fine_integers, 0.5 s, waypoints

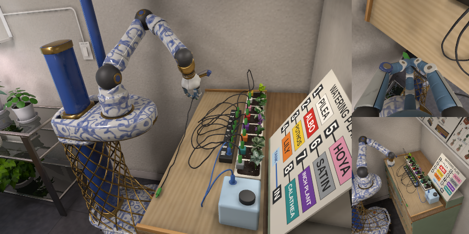R 394 186 120, 2 42 -91, -3 -90 -42, 0, tips 0 -8 146, 5 2 148, -8 3 149. Base. Camera 691 -910 661, -31 81 -50, 95 29 -11
39375,18606,12030,-27027,392,-136,0,0,-784,14624,550,170,14808,-806,262,14876,0,0,0

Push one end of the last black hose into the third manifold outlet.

42778,17423,20292,-27956,1479,164,2131,0,932,13607,-2099,-1224,12794,2107,-1231,12766,7,0,-1
